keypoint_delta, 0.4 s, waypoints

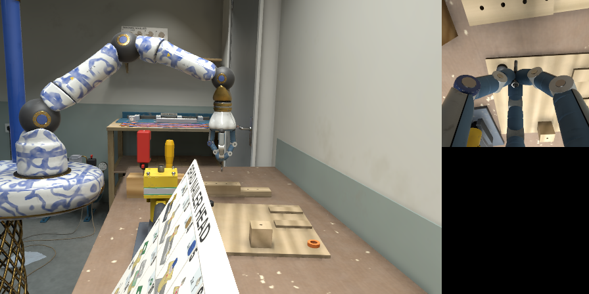R 12 244 1154, 2 100 0, 84 -2 -54, 1, tips 0 -9 146, 8 4 145, -7 4 145. Base. Camera 400, 1 18 98, 100 -3 0

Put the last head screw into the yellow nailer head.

R416456378501501497492501501t500502499i498499499m503498499 B500500500
